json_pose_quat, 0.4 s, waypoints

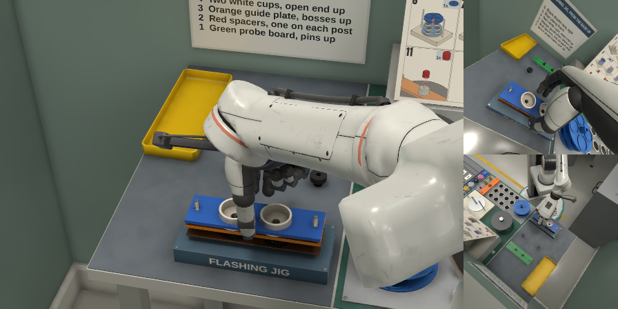R 513 -172 95, 0 0 -100, 57 -83 0, 72, tips 21 19 177, 33 113 178, 9 113 178, -14 57 94, -30 55 84. Base. Camera -105 412 892, 58 -51 -63, -68 -74 -3
{"arm": {"position": [0.513, -0.172, 0.095], "rotation": [0.000, 0.955, 0.296, 0.001], "gripper": 0.072, "thumb": [0.021, 0.019, 0.177], "index": [0.033, 0.113, 0.178], "middle": [0.009, 0.113, 0.178], "ring": [-0.014, 0.057, 0.094], "little": [-0.030, 0.055, 0.084]}, "base": [0.000, 0.000, 0.000]}

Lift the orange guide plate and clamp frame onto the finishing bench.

{"arm": {"position": [0.513, -0.172, 0.067], "rotation": [-0.003, 0.955, 0.296, -0.001], "gripper": 0.062, "thumb": [0.021, 0.025, 0.177], "index": [0.033, 0.108, 0.178], "middle": [0.009, 0.107, 0.178], "ring": [-0.014, 0.057, 0.093]}}
